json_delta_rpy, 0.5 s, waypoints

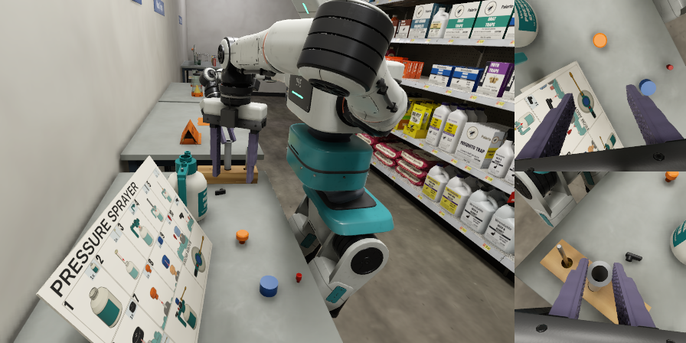R 310 -299 176, -28 50 -82, 87 49 0, 33. L 336 168 247, 0 0 -100, -90 43 -1, 71. Base. Camera 399 787 536, -17 -90 -41, -98 16 6

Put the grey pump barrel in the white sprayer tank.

{"right": {"position": {"x": 36.6, "y": 63.9, "z": 80.9}, "rotation": {"roll": -0.3, "pitch": -0.2, "yaw": -6.5}, "grip": 0.22}, "left": {"position": {"x": 0.1, "y": 0.0, "z": 0.0}}, "base": {"forward": -0.3, "left": 0.0, "turn_left": 0.0}}
